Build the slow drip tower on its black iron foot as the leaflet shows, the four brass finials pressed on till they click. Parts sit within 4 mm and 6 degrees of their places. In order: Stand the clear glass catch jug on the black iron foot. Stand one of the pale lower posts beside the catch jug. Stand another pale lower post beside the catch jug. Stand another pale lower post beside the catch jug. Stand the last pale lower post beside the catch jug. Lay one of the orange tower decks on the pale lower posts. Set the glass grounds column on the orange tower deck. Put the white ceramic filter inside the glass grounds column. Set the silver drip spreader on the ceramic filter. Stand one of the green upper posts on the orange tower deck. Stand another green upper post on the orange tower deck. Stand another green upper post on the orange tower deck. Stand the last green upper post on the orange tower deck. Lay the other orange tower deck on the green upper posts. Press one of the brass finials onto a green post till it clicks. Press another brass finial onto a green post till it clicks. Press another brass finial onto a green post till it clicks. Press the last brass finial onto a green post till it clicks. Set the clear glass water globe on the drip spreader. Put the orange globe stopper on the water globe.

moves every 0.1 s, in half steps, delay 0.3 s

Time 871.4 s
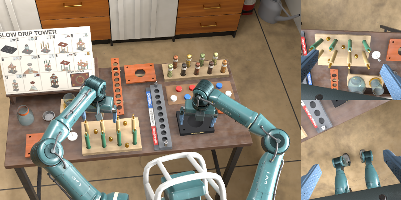C554 R556852475499600500600501493110e616811431 L460853479500600501400500507110e427799411

hold
R500496500 L500496500
R500482500e500482500 L500482500e500482500
R500466500e500464500 L500466500e500464500
R500454500e500456500 L500454500e500456500
R500448500e498456499 L500448500e503456500
R500452500e498458499 L500452500e503458500
R500460500e500460500 L500460500e500462500
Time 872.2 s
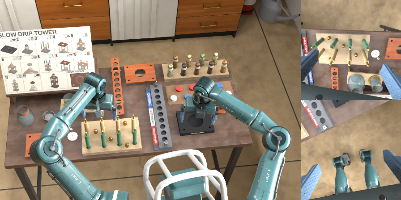C554 R556845475499600500600501493110e615804431 L460846479500600501400500507110e427793411

R500464500e500462500 L500464500e499462502
R500462500e500462500 L500462500e500460500
R500464500e500462500 L500464500e500460500
R500472500e502464501 L500472500e497464500
Re503478502 L500488500e497478500
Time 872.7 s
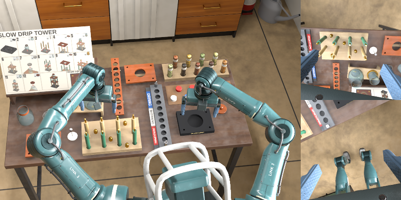C554 R556833475499600500600501493110e615793431 L460834479500600501400500507110e428782411

R500498500
hold
hold
hold
hold
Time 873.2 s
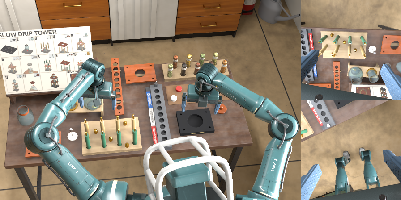C554 R556830475499600500600501493110e616788431 L460830479500600501400500507110e427777411

L497498500
L492498501503498502500
L484496505506498502500
L473494510509498504500
L463492512514496505500
L455488513515494506500e488498476
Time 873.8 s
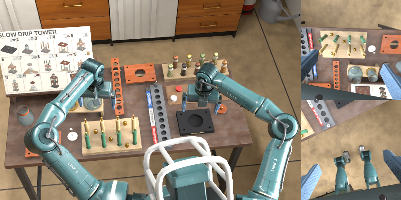C554 R556830475499600500600501493110e616788431 L458830479499600502400499507110e426777410

L445486513518494509500e486496472
L436484515522494511500e481500468
L428482516524492511500e479504464
L422480517526492512500e479508462
L416478515526494515500e476512459
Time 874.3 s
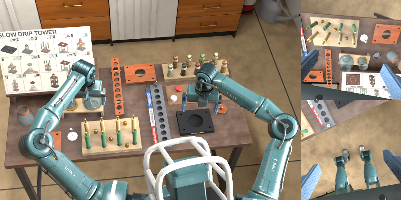C554 R556829475499600500600501493110e616788431 L446827483493598517400492502110e422777403

L412478511528494516500e473516457
L408478508528494516500e472520454
L408478508530496517500e472524454
L410478507531496519500e472530454
L414480508531498519500e473536457
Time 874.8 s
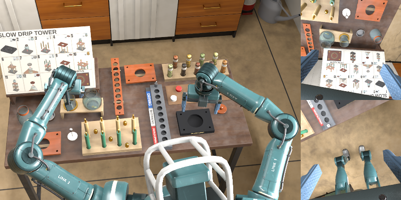C554 R556829475499600500600501493110e616788431 L423821487479589540402481492110e415781391

L420482507530502520500e473540460
L428484509530504523500e472548464
L440486513530506523500e474552471
L454488518529510524500
L470488523529514524500
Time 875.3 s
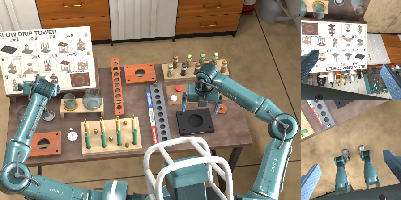C554 R556829475499600500600501493110e616788431 L401816489466571561406469484110e408789382

L488486529529518524500e482562491
L511482536530522527500e483566502
L530478543530524530500e487562510
L549474547531528531500e491558518
L559470552533530533500e494554528
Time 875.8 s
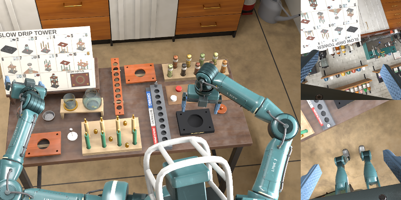C554 R556830475499600500600501493110e616788431 L391812496463539584414452484110e401808377

L559468557536532532500e497548533
L560476560533536533500e501544541
Re498498499 L564488558529540534500e505536544
L575500554524542538500e507528548
Re501500498 L600510553523550545500e511520556
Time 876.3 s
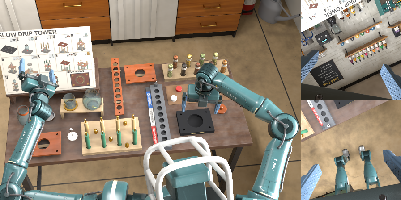C554 R556830475499600500600501493110e616788431 L404805508481504598426434488110e400820383

L610530543515550546500e512512554
L614544531507552548500
L616554520501552551500
L611568509496552555500
L598580496491550556500e517482548
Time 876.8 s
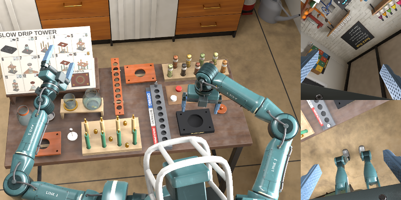C554 R556829475499600500600501493110e616788431 L431808523531484594457410499110e404827399

Re500502500 L580588487488548556500e519472544
L557588481484544558500e521470541
L532590474478540559500e523466540
L506586469475534559500e520466533
L483576467474530558500e521462528
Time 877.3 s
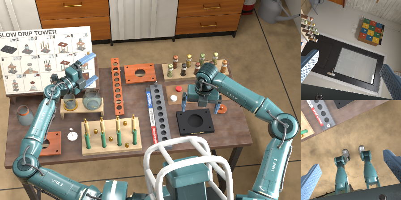C554 R556830475499600500600501493110e616788431 L456827523569513571507401512110e408824410

L464564465472524557500e522456527
L447550465472518557500
L435534463472512554500
L428520463471508548500e519462512
L425508463475504544500e518460513
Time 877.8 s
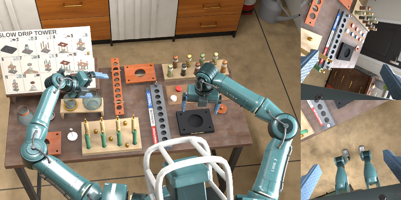C554 R556830475499600500600501493110e615788431 L454850514561570537567430522110e415812419

L425496466477502540500e517464508
L430488467478498536500
L436482469480496533500
L444480471484496528500
L455480476486496522500
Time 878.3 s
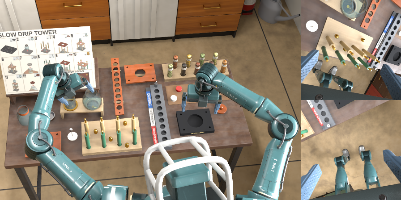C554 R556830475499600500600501493110e615788431 L435853505529595516590468530110e419804421

L464482481490496517500
L474486485492496514500
L484492491494498508500e507486500
L494496498498500503500
hold
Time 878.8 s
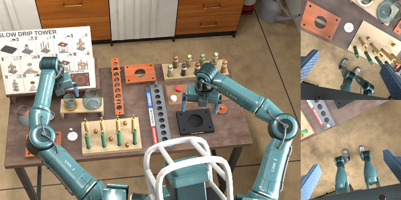C554 R556830475499600500600501493110e615788431 L420847497503600502593497537110e421798422

hold
hold
B503499501
B511498504
B522496507
B532494511
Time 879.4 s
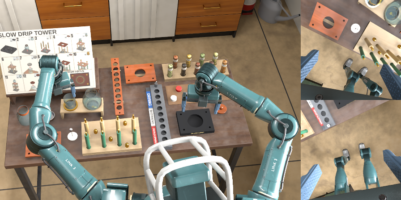C554 R556830475499600500600501493110e616788431 L418846497500600500593500538110e422797422

L500502503 B541492514
B549491517
B556490519
B560490520
B563489521
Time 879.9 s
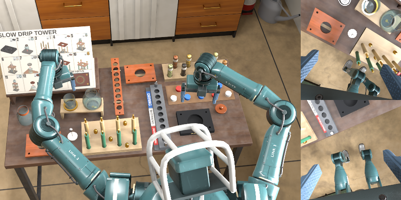C554 R556829492499600500600501497110e617788454 L417846508500600500591500541110e424797436

B564489522
B563489522
B560490521
B556490519
B550491517
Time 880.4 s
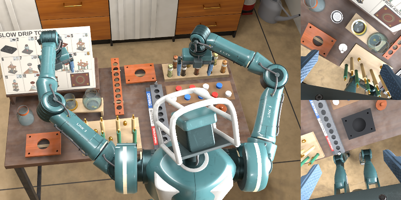C554 R553830528499600500600501505110e616788495 L413846532500600500587500548110e426797461

B541493514
B532494511
B523496508
B513498504
hold
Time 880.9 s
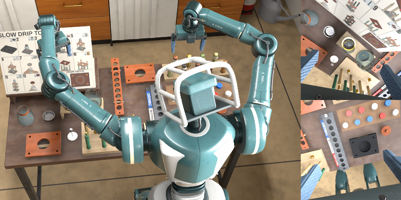C554 R548830555499600500599501511110e614788521 L408846551500600500584500554110e426797477

hold
hold
hold
hold
hold
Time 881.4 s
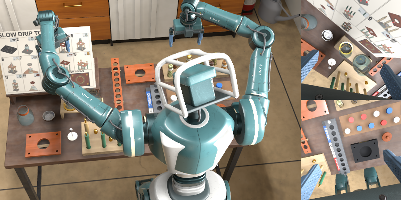C554 R547829561499600500599501513110e613788529 L407846555500600500583500555110e425797482

hold
R510506500500502500460 L492510494500500500466
R524512501500504500460 L481522488502498501500e484522485
R544522501500508500460 L467540477503496502500e470542473
R563532503500512500460 L454556468503496502500
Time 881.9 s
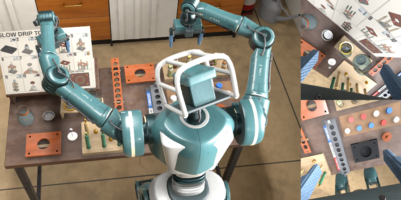C554 R547830561499600500599501512109e614788529 L407846555500600500584500555110e425797482

R578540503500516500460 L443570462505496504500
R586544505500518500467 L440574460505496504500e474548455
R589546505498518499500 L437576457505494504500e478546456
R588546503498518499500 L436578459506494505500
R589546502500516500500 L437576457506494505500
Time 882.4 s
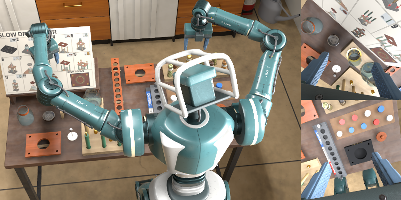C554 R563838561499600501600501501064e632793526 L395861547497600503582500558076e417809472

R590546503500516500500 L437576457505494504500
R589546505498518499500e562526464 L437576457505494504500
R589546505498518499500e556524462 L439576459505494504500
R589544505500518500500e552526461 L442572461505496504500
R588546503500518500500 L447562465505496504500
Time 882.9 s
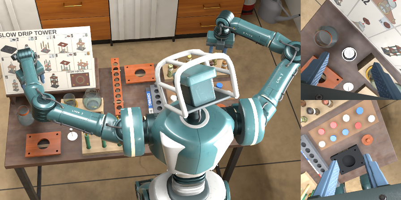C554 R588851562499600500599501484044e651801517 L377883535494600508578500562076e413818464

R589546505501518498500 L462544474505496504500
R589546505501516498500 L478528486
R589544505500516500500 L489512494
R588544503498518499500 L497502500499500502500
R580542503498516499500 L500500500
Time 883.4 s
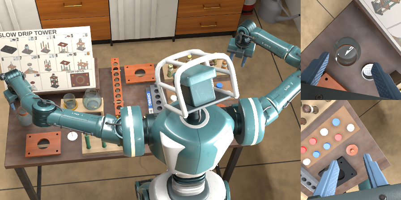C554 R611863563499600500595501469044e662808508 L364898527491599511576499565076e413823464

R569536505501514498500
R550526503501510498500
R530514500500506500500
R513506500
hold
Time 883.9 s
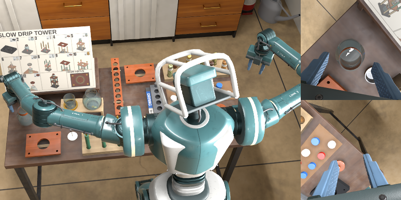C554 R635875563500600500589500454044e671816497 L363900526490599511576500565076e413824464

hold
L503510500
L507522498
L507534498
L504538498
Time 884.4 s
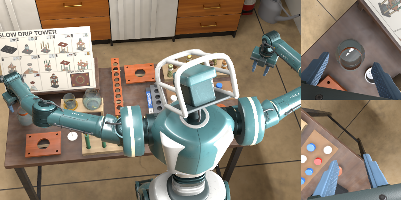C554 R638877563500600500588500452044e671817496 L363900526490599511576500565076e413823464

L502534501
L502526501
L500514500
hold
L500500500
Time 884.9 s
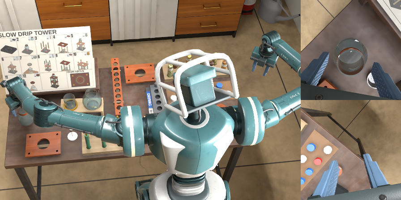C554 R638877563500600500588500452044e671817496 L364909526490599511576500565076e414827466

hold
L500500500500500500460
L500500500500500500460
L500500500500500500460
L500500500500500500460
L500500500500500500460
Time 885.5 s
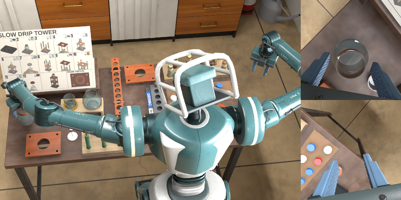C554 R638877563500600500588500452044e671817496 L364910526490599511576500565068e414827467

L500500500500500500460
L500498500500500500490
L500486500500500500490
L504472501500500500490
L522452507500506500500
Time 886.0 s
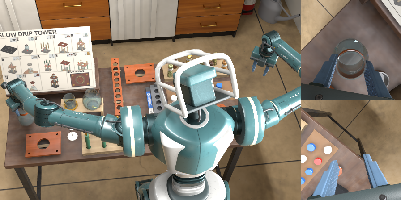C554 R638877563500600500588500452044e671817496 L364910526490599511576500565046e414827467

L545434514500514500500
L564428518500520500500
L577430521501524498500
L583432523501524498500
L583432523500524500500
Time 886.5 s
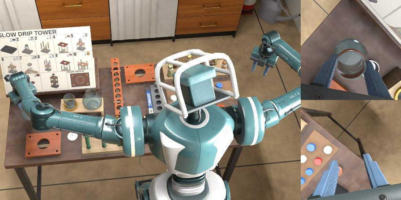C554 R638877563500600500588500452044e671817496 L371898528491599512580501560046e412823460

L583432523500526500500
L583432523498526499500
L584434521498526499500
L589436522501526498500
L594446518501526498500
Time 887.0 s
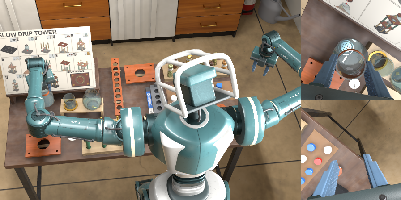C554 R638877563500600500588500452044e671817496 L396878534494599514593501537046e411820452

L598456516498526499500
L603468513498526499500
L608480509498526499500e505480524
L609492502500526500500
L609496502501526498500
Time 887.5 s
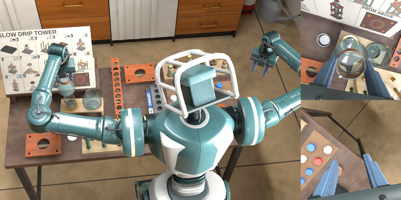C554 R638877563500600500588500452044e671817496 L419864538497599515599500515046e412817455

L609500502500524497500
L610500503498524499500
L612500502500526500500e515474549
L610500500500526500500
L607500501500524497500
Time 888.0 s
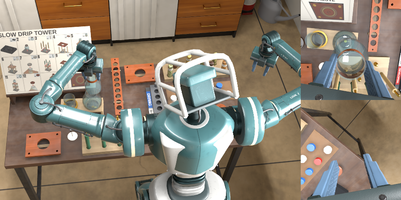C554 R638876563500600500588500452044e671817496 L453863539501599515599500488046e414812466

L609500502500524497500
L610500500500526500500
L610498500500526500500e546474572
L610500500501524498500e553474570
L608504499501524498500e558480569
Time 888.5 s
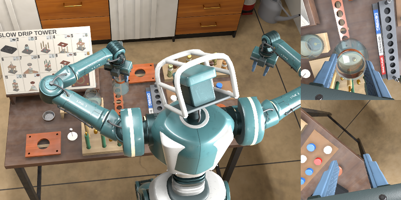C554 R638877563500600500588500452044e671817496 L483863539505599514593501464046e423805483

L605512497498526499500e563488570
L605520494498526499500e567496568
L601534489501526498500e570506563
L596546485501526498500e569514557
L589556482501526498500e570522553
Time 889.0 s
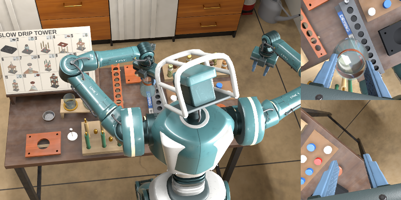C554 R638876563500600500588500452044e671816496 L514866537508599512582500443046e440801503

L584562481501524498500e571528549
L584564481500524500500
L584564478500524500500
L583564480500524497500
L582562481500524497500
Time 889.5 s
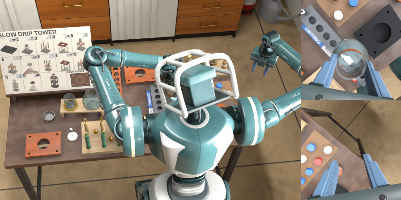C554 R638876563500600500588500452044e671817496 L537880533511599510568500426046e457805515

L577558481501524498500
L568552483502520501500
L548538489500514500500
L530522493501510498500
L512510497
